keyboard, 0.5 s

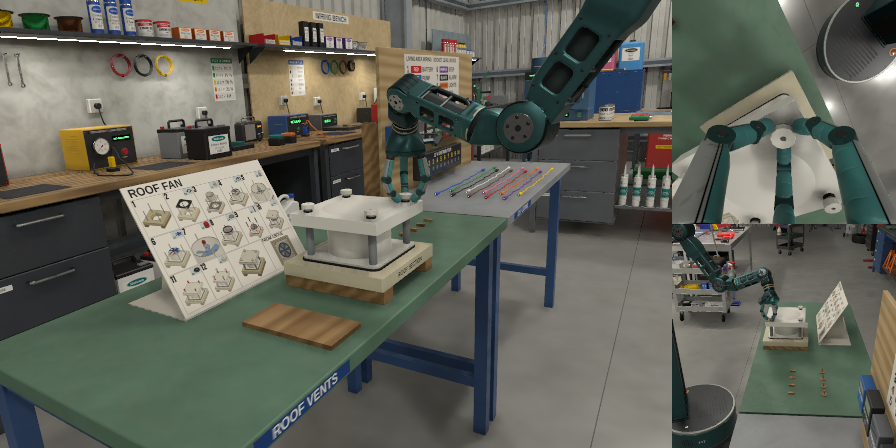R 150 245 1152, -1 100 0, -6 0 -100, 27, tips 0 -22 153, 18 10 153, -19 11 153. Base. Camera 1233, -2 26 97, 100 6 0

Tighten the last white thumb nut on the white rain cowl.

> a1 w1 e53 x19 thumb 0 11 -6 index -12 -7 -8 middle 12 -7 -8
